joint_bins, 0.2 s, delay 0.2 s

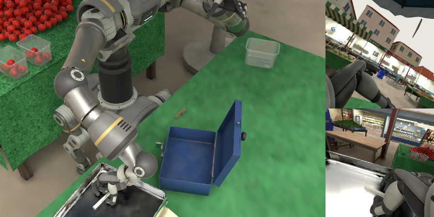R joints 125 63 -132 73 -93 101 17, 524 -581 141, 0 -46 -89, -100 1 0, 17, tips 14 18 90, 14 59 91, 5 36 63, -8 33 56, -18 32 50. L joints 95 13 -42 127 17 -75 112, 604 -93 577, 36 -92 -14, -89 -30 -34, 81, tips 13 10 103, 18 -89 104, 3 -89 105, -11 -90 102, -24 -88 86. Torso joints 159. Camera 1052 -976 1129, -44 58 -69, 79 61 0

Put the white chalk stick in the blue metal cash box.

127 128 128 128 128 128 128 39 128 129 128 129 125 127 128 128 127 128 129 127 128 128 128 128 128 128 128 128 128 128 255 128 128 128 128 128 128 128 128 128 128 128 128 128 128 128 128
